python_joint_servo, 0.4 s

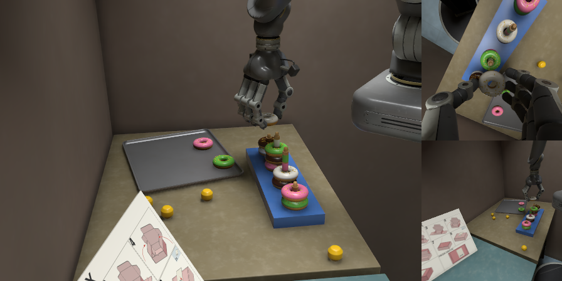R joints -82 29 -70 137 -124 -48 100, 399 118 175, 0 1 -100, 32 95 1, 55, tips 0 -40 176, 30 36 178, 0 39 178, -30 36 178. Torso joints 808. Camera -207 1144 629, 56 -72 -40, -80 -60 -3
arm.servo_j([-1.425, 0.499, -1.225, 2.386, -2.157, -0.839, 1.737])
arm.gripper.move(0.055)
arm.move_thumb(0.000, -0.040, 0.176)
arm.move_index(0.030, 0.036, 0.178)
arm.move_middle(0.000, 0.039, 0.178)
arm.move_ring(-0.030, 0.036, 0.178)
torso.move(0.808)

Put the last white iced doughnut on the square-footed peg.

arm.servo_j([-1.554, 0.431, -1.270, 2.477, -2.217, -0.763, 1.785])
arm.gripper.move(0.041)
arm.move_thumb(0.000, -0.038, 0.176)
arm.move_index(0.030, 0.037, 0.178)
arm.move_middle(0.000, 0.035, 0.177)
arm.move_ring(-0.030, 0.035, 0.178)
